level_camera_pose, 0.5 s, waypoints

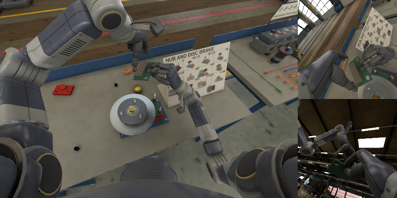R 7 355 365, -94 -2 34, 2 -100 0, 0, tips 14 41 123, 24 54 126, 6 55 126, -10 42 56, -22 42 51. L -33 303 379, 0 100 0, -34 0 -94, 96, tips 14 9 124, 23 -102 125, 7 -102 125, -10 -40 63, -21 -38 57. Base. Head 0 57. Camera 654, 0 84 54, 100 0 0
R502589341406498534502400500000t500500500i500500500m500500500r500500500l500500500 L492576345500600500466500406096t500500500i500500500m500500500r500500500l500500500 B500500500 E500500

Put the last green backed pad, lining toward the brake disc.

R504594339403504525508411545000t508542473i494474486m498475483l501499501 L472585337500600500455500411096t500500501r500500503l500499502
